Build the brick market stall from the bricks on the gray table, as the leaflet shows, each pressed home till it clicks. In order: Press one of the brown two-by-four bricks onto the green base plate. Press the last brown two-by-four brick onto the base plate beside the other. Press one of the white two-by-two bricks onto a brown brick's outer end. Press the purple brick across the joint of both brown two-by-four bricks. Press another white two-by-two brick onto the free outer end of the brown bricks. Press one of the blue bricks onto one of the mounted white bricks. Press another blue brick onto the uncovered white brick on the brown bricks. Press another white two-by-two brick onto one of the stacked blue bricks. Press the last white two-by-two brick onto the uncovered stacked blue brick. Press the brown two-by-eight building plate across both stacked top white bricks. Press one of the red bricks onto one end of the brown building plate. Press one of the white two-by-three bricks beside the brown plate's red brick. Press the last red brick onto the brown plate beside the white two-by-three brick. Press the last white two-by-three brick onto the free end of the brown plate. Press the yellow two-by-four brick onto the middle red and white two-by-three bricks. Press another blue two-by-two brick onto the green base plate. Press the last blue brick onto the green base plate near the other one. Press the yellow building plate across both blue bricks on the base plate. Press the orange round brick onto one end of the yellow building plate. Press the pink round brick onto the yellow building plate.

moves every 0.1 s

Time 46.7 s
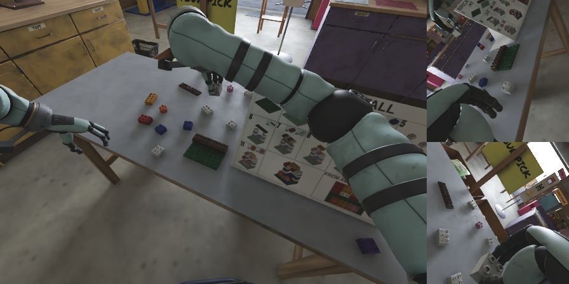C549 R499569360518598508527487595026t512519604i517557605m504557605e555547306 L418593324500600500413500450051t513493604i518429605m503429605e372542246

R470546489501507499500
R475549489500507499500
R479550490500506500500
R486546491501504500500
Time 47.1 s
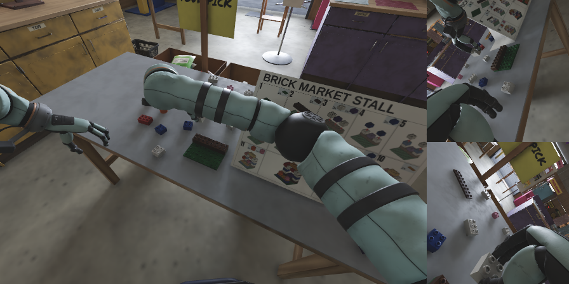C549 R489589356520598507536486592026t512519604i517557605m504557605e542557303 L418593324500600500413500450051t513493604i518429605m503429605e372542246

R493540492501503500500
R498531493
R500522494
R501512496
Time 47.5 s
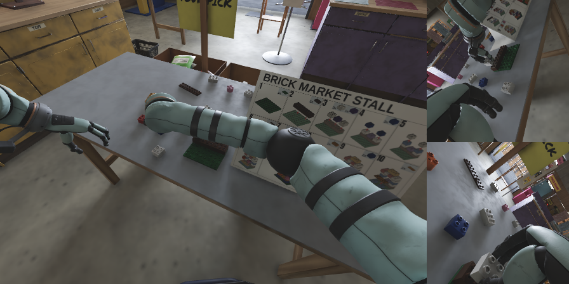C549 R487605353520598507539486591026t512519604i517557605m504557605e539565301 L418593324500600500413500450051t513493604i518429605m503429605e372542246

hold
hold
Rt504528490
R501498499500501500500
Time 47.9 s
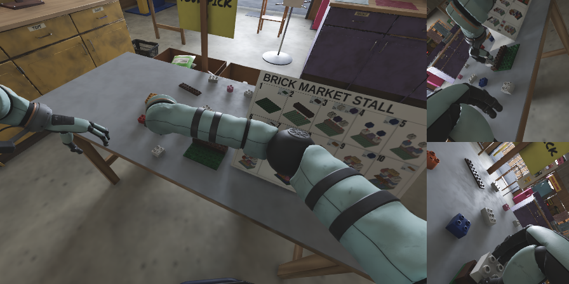C549 R487606353520598507539486591026t513519604i517557605m504557605e539565301 L418593324500600500413500450051t513493604i518429605m503429605e372542246

hold
R500498498
R499499497500501501500
R499501497
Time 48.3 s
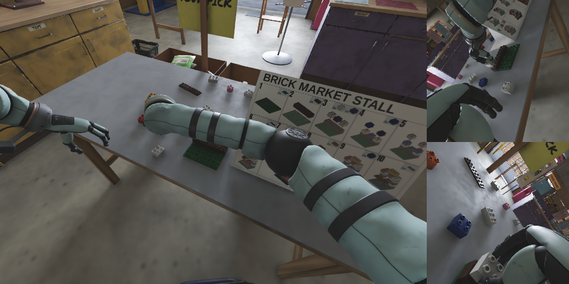C549 R486606353520598506540486591026t513519604i517557605m504557605e538565300 L418593324500600500413500450051t513493604i518429605m503429605e372542246

R500502498
R501502499
R502502499
hold
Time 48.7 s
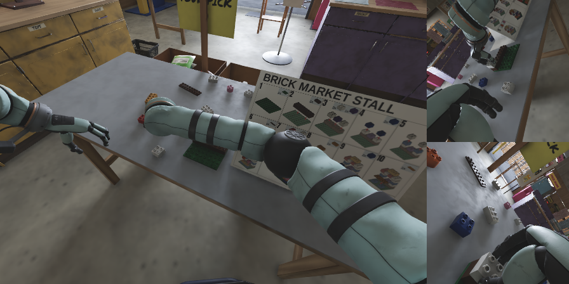C549 R486608353520598506540486591026t514519604i517557605m504557605e538566300 L418593324500600500413500450051t513493604i518429605m503429605e372542246

R503499499
R504498499
R504498499t502527490
R505499499499500503500
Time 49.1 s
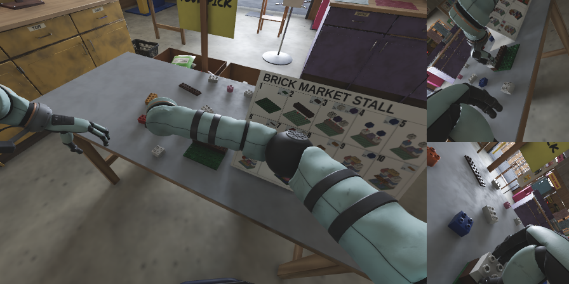C549 R487608353519598506540487591026t513519604i517557605m504557605e539566300 L418593324500600500413500450051t513493604i518429605m503429605e372542246

R505499500497501508500
R505499500496501512500
R506499500496501514500
R505501500497501511500
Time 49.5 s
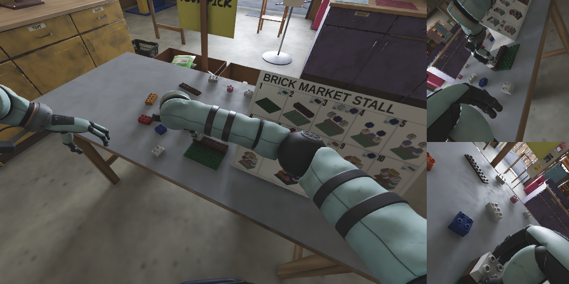C549 R488608354502600500543499590026t513519604i517557605m504557605e546568302 L418593324500600500413500450051t513493604i518429605m503429605e372542246

R503503499498500505500
R502506498
R501508498
R501508499
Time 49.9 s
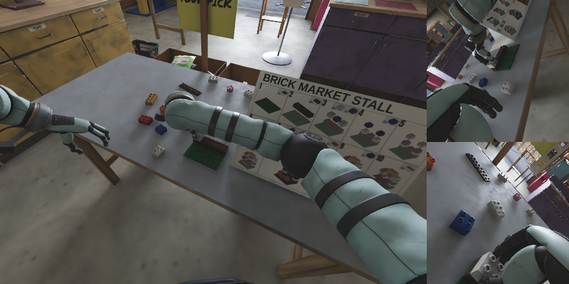C549 R488610354499600499542501591026t513519604i517557605m504557605e548569302 L418593324500600500413501450051t513493604i518429605m503429605e372542246

R501507499
hold
hold
R501501498t501514497i500491498m500495499
R501496498t500501500i500500501m500500501
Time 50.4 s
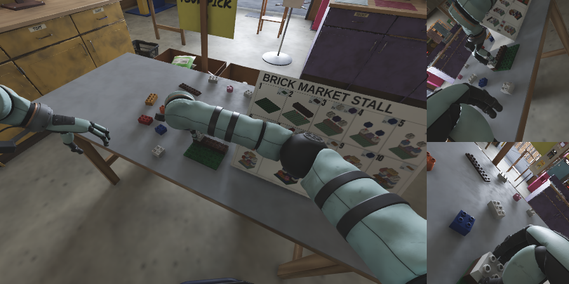C549 R488610355499600499542501591026t513519604i517557605m504557605e547569302 L418593324500600500413500450051t513493604i518429605m503429605e372542247

Rt500499500i500501500m500501500
R501497498t500499500i500501500m500501500
Rt500499499i500502499m500502499
R501496498t500498500i500503500m500503500
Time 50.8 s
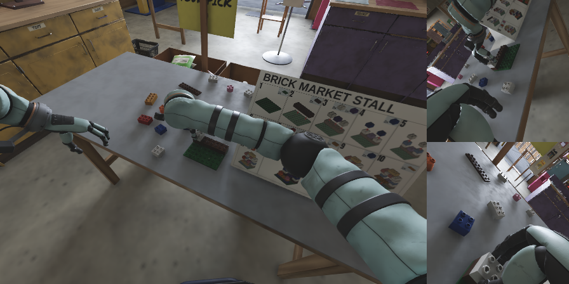C549 R488609354499600499542501591031t513516604i517559606m504559605e548568302 L418593324500600500413500450051t513493604i518429605m503429605e372542246

Rt500493500i500508500m500508500
Rt500491500i500511500m500511500
Rm500509500
Rt500497500
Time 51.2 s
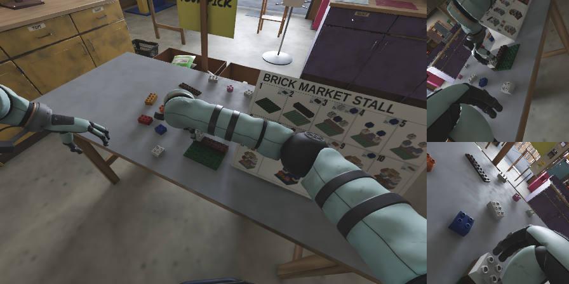C549 R488609354499600499542501591049t513508604i517569605m504569605e548568302 L418593324500600500413500450051t513493604i518429605m503429605e372542246

hold
Re500489503
Re501480506
Re501479506
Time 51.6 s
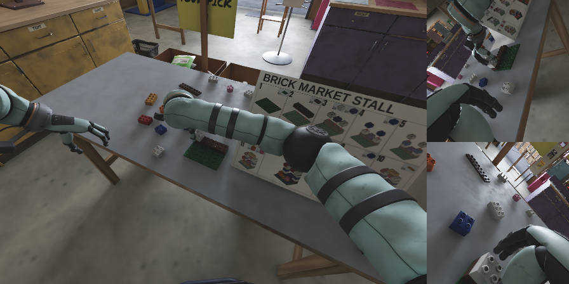C549 R488609354500600499542501591051t513507604i517571605m504571605e548564303 L418593324500600500413500450051t513493604i518429605m503429605e372542246

hold
Re499494501
hold
hold
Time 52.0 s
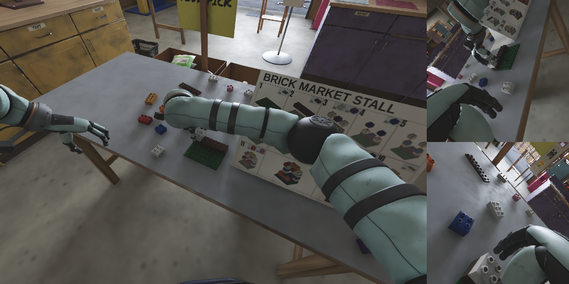C549 R488608354500600499542501591051t513507604i517571605m504571605e549560304 L418593324500600500413500450051t513493604i518429605m503429605e372542246

R502496499
R506484499
R511470499500498500500
R517457498500491500500
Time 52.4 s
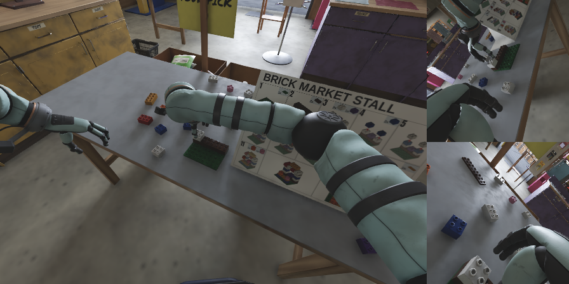C549 R491602354499600499541501591051t513507604i517571605m504571605e552557305 L418593324500600500413500450051t513493604i518429605m503429605e372542246

R522448496500485500500
R525452492500478500500
R526460488500472500500
R525470485499470500500
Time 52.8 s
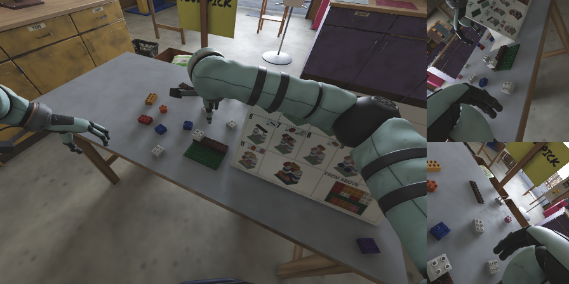C549 R501582351500600500510500600051t513507604i517571605m504571605e570549306 L418593324500600500413501450051t513493604i518429605m503429605e372542246

R524478482499470500500
R525483480499470500500
R527487478500469500500
R530489475500469500500
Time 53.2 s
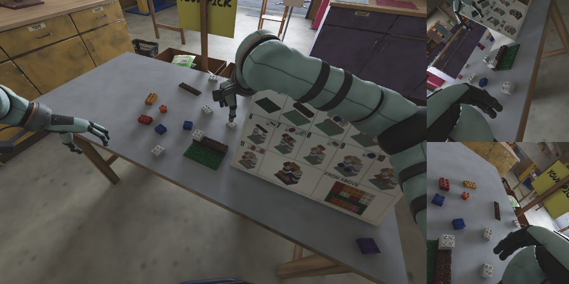C549 R510575344500600500470500595051t513507604i517571605m504571605e589551300 L418593324501600500413501450051t513493604i518429605m503429605e371542246

R534489472499470500500
R539490467499470500500
R544491462499470500500e545506465
R547493459499473500500e544504459
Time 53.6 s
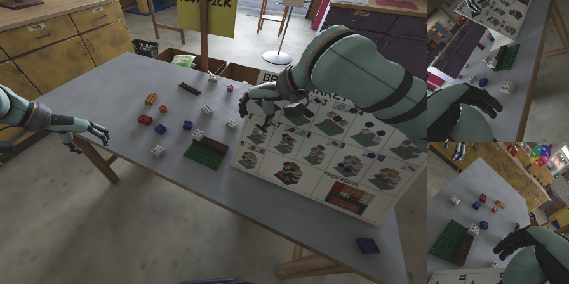C549 R526571331500600501430500572051t513507604i517571605m504571605e610553287 L418593324501600500413501450051t513493604i518429605m503429605e371542246

R547495458499476500500e542499454
R547499458498478500500e538496450
R546503458498480500500e533494446
R545509457499481500500e528498442
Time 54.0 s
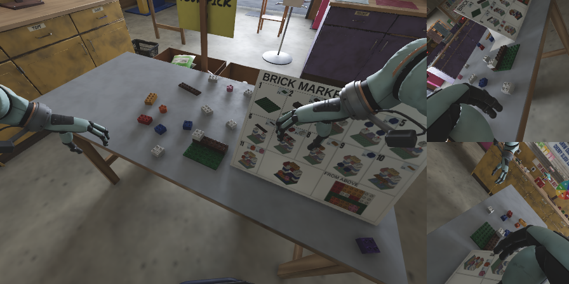C549 R549570311500600501408499539051t513507604i517571605m504571605e627552264 L417593324500600500413500450051t513493604i518429605m503429605e371542246

R544515457499482500500e520510445
R542521458498483499500e513526450
R540527459498484499500
R538533462499486499500
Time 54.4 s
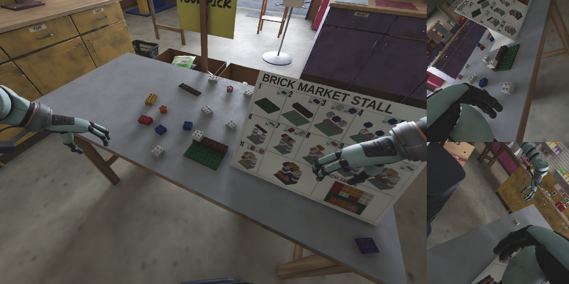C549 R565578295499600501401499517051t513507604i517571605m504571605e634563240 L417593324500600500413501450051t513493604i518429605m503429605e371542247

R537537464499489499500
R536538466499491499500
R536538469498493498500e490524455
R534536473498495498500
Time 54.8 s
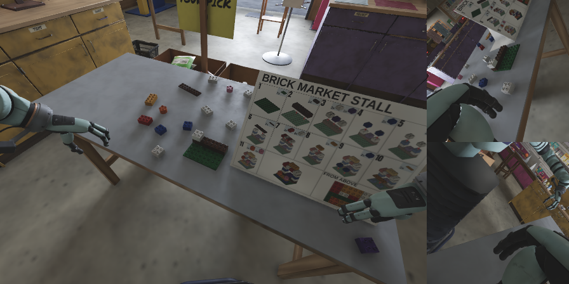C549 R582595281498600501400498501051t513507604i517571605m504571605e631577217 L417593324500600500413500450051t513493604i518429605m503429605e371542247

R531532478499497499500
R525525482
R519518487
R510510492
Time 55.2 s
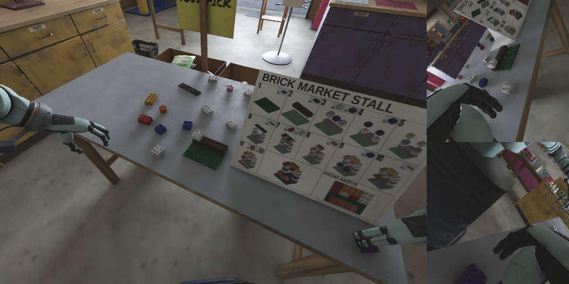C549 R595609272499600500400499498051t513507604i517571605m504571605e626582205 L417593324500600500413500450051t513493604i518429605m503429605e371542247

hold
R500499499
hold
hold
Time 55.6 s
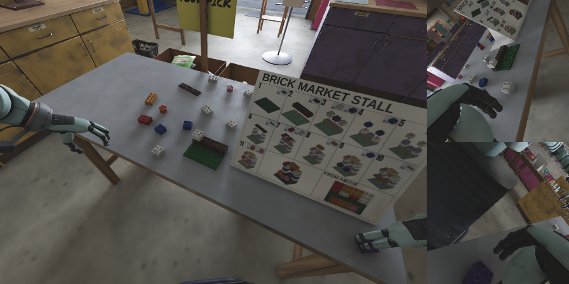C549 R596609271500600500400500498051t513507604i517571605m504571605e626582204 L417593324500600500413500450051t513493604i518429605m503429605e371542247

hold
R500499500
hold
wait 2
R500507500t500507500i500495500m500495500
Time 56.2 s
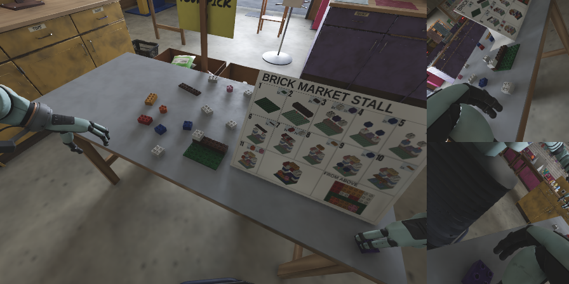C549 R596610271500600500400500498051t513507604i517571605m504571605e626582205 L417593324500600500413500450051t513493604i518429605m503429605e371542247

R501515501
R501513501i500495500m500495500e493513501
R501508500t500504500i500495500m500495500
Rt499504500i500495500m500495500
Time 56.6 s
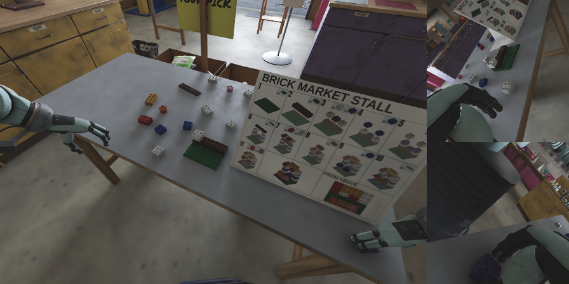C549 R596615272500600500400500498039t513514604i517566605m504566605e624587205 L417593324500600500413500450051t513493604i518429605m503429605e371542247

Ri500495500m500495500
R500499499t500504500i500495500m500495500
Rt500504500i501495500m500495500
Rt500501500i501495500m500495500
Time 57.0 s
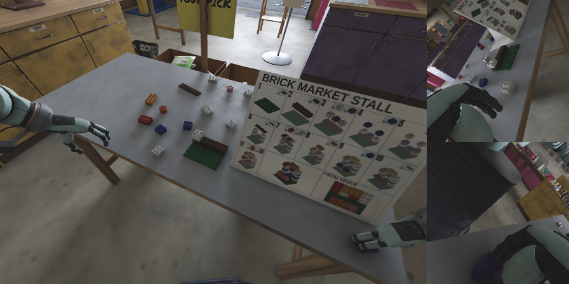C549 R596616272500600500400500498029t513517604i517559606m504559605e624587205 L417593324500600500413500450051t513493604i518429605m503429605e371542247

Rt500505499i500497499m500499499
Rt501516496i499491497m500497498
Rt502526492i499486495m500494497
R499497500t503526492i499484495m500492498
